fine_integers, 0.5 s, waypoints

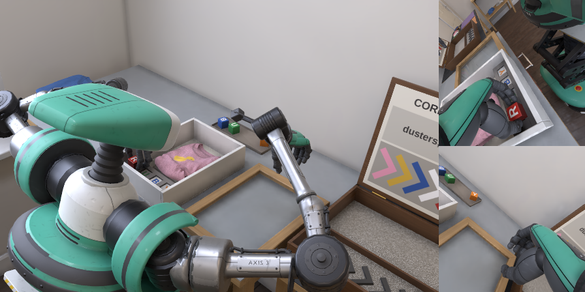R 544 -171 164, 9 1 -100, 99 12 9, 34, tips 15 22 125, 21 71 125, 4 71 125, -13 71 121, -28 74 109. L 352 219 70, 0 12 -99, 0 99 12, 36, tips 15 -21 125, 24 -72 126, 6 -72 126, -10 -41 64, -22 -40 57. Base. Camera -279 -724 873, 60 57 -56, 70 -72 2
54415,-17146,16370,20464,23026,1056,3351,1532,2250,12450,2102,7087,12536,390,7115,12513,-1265,7130,12125,-2761,7350,10876,35161,21891,6987,-19,-31354,-1958,3567,1470,-2135,12464,2438,-7174,12567,640,-7230,12567,-998,-4095,6424,-2207,-4001,5735,0,0,0

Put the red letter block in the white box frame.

54422,-17156,16385,20465,23027,1056,3343,1528,2261,12451,2104,7092,12539,390,7155,12596,-1225,7177,12170,-2756,7356,10873,35183,22024,7849,-25,-31292,-1862,3483,1554,-2257,12366,2436,-7181,12565,637,-7238,12563,-998,-3992,6511,-2144,-3891,5898,-1,2,0
